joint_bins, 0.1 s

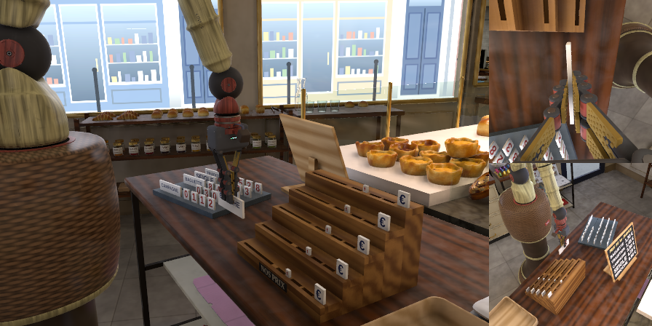R joints 22 13 46 101 2 19 -110, 445 -167 125, 1 1 -100, -100 7 -1, 5. Torso joints 372. Base. Camera -116 -1021 473, 56 79 -25, 81 -58 -2

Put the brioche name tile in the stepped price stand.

138 131 127 124 126 130 122 0 128 128 128 128
